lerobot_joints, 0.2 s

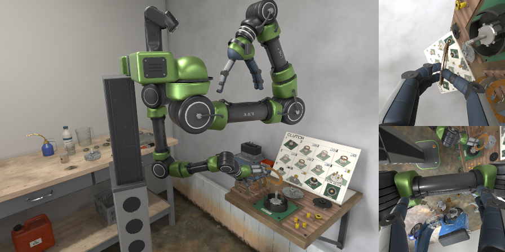R joints -1 79 129 0 112 0, 261 -219 1487, 0 0 -100, 100 0 0, 126, tips 0 -75 146, 12 74 147, -12 74 147. L joints -45 -5 114 -37 -83 15, 533 -33 1021, 96 -19 -19, -8 46 -88, 0, tips 0 7 143, 12 -7 146, -12 -7 146. Torso joints 681. Base. Camera -168 -888 1576, 33 90 -27, 93 -35 -4
{"right_j1.pos": -0.5, "right_j2.pos": 79.4, "right_j3.pos": 128.6, "right_j4.pos": -0.3, "right_j5.pos": 112.0, "right_j6.pos": 0.3, "right_grip.pos": 100, "right_thumb_x.pos": 0.0, "right_thumb_y.pos": -74.9, "right_thumb_z.pos": 145.6, "right_index_x.pos": 11.5, "right_index_y.pos": 73.6, "right_index_z.pos": 146.7, "right_middle_x.pos": -11.5, "right_middle_y.pos": 73.6, "right_middle_z.pos": 146.7, "left_j1.pos": -45.2, "left_j2.pos": -4.7, "left_j3.pos": 114.4, "left_j4.pos": -36.9, "left_j5.pos": -83.1, "left_j6.pos": 15.2, "left_grip.pos": 0, "left_thumb_x.pos": 0.0, "left_thumb_y.pos": 7.3, "left_thumb_z.pos": 143.2, "left_index_x.pos": 11.5, "left_index_y.pos": -7.0, "left_index_z.pos": 145.7, "left_middle_x.pos": -11.5, "left_middle_y.pos": -7.1, "left_middle_z.pos": 145.7, "t1.pos": 680.8, "forward.pos": 0.0, "left.pos": 0.0, "turn_left.pos": 0.0}

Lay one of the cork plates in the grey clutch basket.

{"right_j1.pos": -0.5, "right_j2.pos": 79.4, "right_j3.pos": 128.6, "right_j4.pos": -0.3, "right_j5.pos": 112.0, "right_j6.pos": 0.3, "right_grip.pos": 100, "right_thumb_x.pos": 0.0, "right_thumb_y.pos": -74.8, "right_thumb_z.pos": 145.6, "right_index_x.pos": 11.5, "right_index_y.pos": 73.6, "right_index_z.pos": 146.7, "right_middle_x.pos": -11.5, "right_middle_y.pos": 73.6, "right_middle_z.pos": 146.8, "left_j1.pos": -48.3, "left_j2.pos": -0.5, "left_j3.pos": 109.8, "left_j4.pos": -36.1, "left_j5.pos": -87.5, "left_j6.pos": 29.5, "left_grip.pos": 0, "left_thumb_x.pos": 0.0, "left_thumb_y.pos": -19.3, "left_thumb_z.pos": 126.7, "left_index_x.pos": 11.5, "left_index_y.pos": 17.0, "left_index_z.pos": 132.6, "left_middle_x.pos": -11.5, "left_middle_y.pos": 17.3, "left_middle_z.pos": 131.7, "t1.pos": 680.8, "forward.pos": 0.0, "left.pos": 0.0, "turn_left.pos": 0.0}
